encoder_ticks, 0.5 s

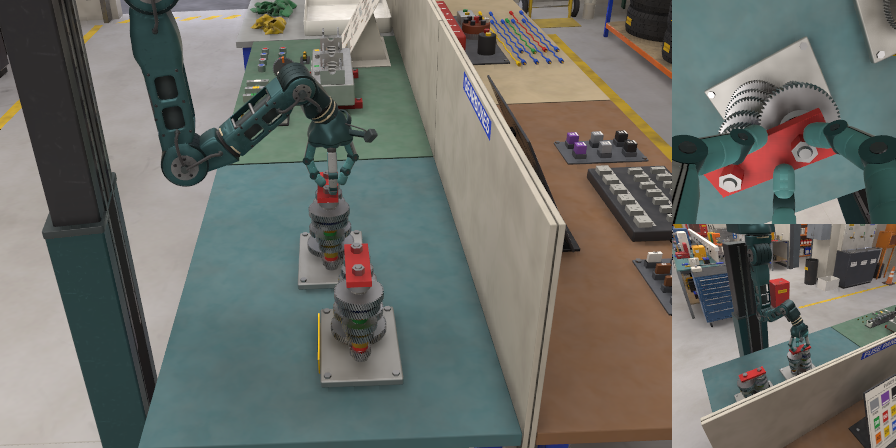R joints 0 -4 132 16 -90 160, 386 29 221, 0 0 -100, -90 -43 0, 33, tips 0 -24 152, 23 14 153, -20 12 152. Torso joints 829. Base. Camera 201 -1336 914, 12 86 -50, 99 -16 -4
2048,2003,3545,2227,1019,3870,33,0,-24,152,23,14,153,-20,12,152,829,0,0,2048

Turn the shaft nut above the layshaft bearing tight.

2097,1958,3588,2259,1007,3836,31,0,-23,152,20,12,153,-21,12,153,829,0,0,2048
